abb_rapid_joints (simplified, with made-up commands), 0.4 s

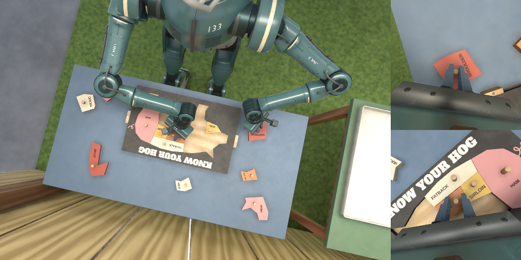R joints 69 11 -98 96 -139 95 117, 453 -20 37, 43 -23 -87, -47 -88 1, 26. L joints 47 68 -81 129 -144 92 129, 335 341 29, 21 39 -90, 89 -45 1, 12. Torso joints 462. Base. Camera 500 84 1245, -8 -1 -100, -23 97 1
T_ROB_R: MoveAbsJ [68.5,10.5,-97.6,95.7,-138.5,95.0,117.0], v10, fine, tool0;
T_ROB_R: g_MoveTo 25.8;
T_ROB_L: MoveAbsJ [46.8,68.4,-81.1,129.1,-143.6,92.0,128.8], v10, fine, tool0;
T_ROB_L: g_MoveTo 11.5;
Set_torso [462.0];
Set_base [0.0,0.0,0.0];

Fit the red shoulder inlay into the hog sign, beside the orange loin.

T_ROB_R: MoveAbsJ [70.5,11.8,-95.8,98.8,-136.4,97.7,117.0], v60, fine, tool0;
T_ROB_R: g_MoveTo 31.8;
T_ROB_L: MoveAbsJ [52.3,69.8,-82.0,132.7,-140.3,94.0,124.9], v80, fine, tool0;
T_ROB_L: g_MoveTo 6.2;
Set_base [-0.1,0.1,0.0];
